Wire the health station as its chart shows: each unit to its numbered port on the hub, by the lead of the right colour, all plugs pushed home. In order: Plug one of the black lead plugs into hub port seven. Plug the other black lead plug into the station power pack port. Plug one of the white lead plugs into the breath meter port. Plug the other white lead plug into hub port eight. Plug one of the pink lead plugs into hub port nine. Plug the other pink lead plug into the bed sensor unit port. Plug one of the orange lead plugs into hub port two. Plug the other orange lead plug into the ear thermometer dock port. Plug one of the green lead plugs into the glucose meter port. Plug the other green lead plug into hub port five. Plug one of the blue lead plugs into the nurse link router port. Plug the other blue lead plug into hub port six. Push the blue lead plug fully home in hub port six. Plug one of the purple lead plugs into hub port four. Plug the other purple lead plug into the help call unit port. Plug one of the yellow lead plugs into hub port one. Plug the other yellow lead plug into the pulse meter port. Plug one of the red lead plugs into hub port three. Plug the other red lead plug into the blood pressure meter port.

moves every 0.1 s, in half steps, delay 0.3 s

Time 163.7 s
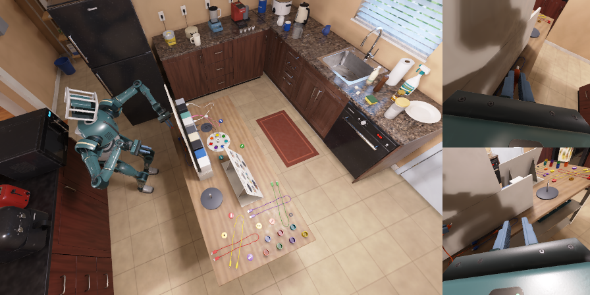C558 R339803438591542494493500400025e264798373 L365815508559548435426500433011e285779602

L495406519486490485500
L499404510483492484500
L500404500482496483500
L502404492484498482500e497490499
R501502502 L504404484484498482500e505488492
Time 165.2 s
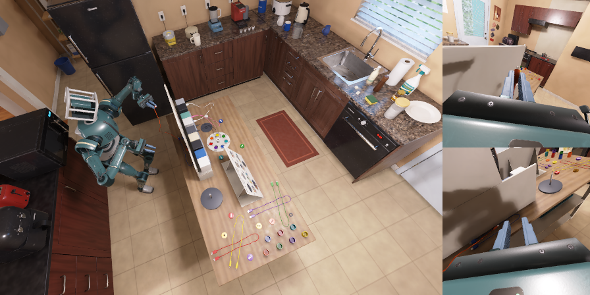C558 R345813446587549493491500400025e273801380 L351750499582504443443500418011e284768599

R534552540502504511500 L430492446506482510500
R537554541500504512500 L435496451505484509500
R539558544501502513500 L442500458504486507500
R542562550503504512500 L457506468503490505500e495462449
R547570554504504514500 L469512476501492506500
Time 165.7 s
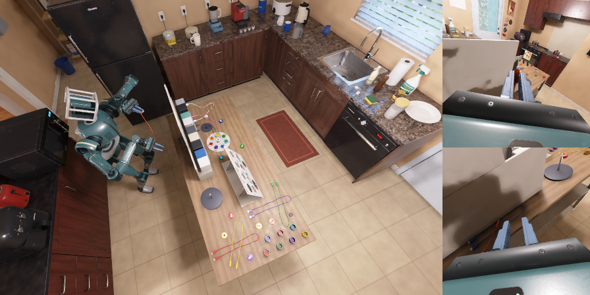C558 R355827457581558490488500401025e283806393 L331747484590514458457500409011e286752582

R551574558502504515500e532520576 L484522489
R553582561503504517500e531518586 L492530495
R558582561503504517500 L499538498
R559582551501502513500 L500542500
R555572530502502508500 L500548500
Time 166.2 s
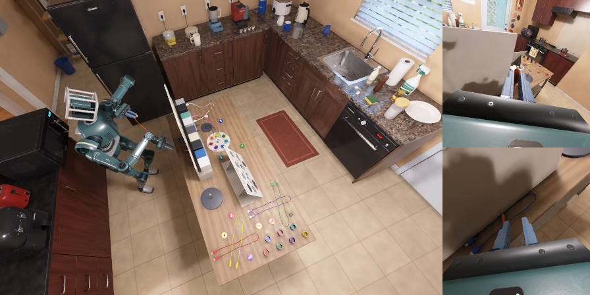C558 R368847472571569489484500401025e292812413 L324752479592518464463500407011e286747573

R547556509 L500548500e510510497
R528530500 L500530500e504504495
R508508498 L500510500
hold
hold
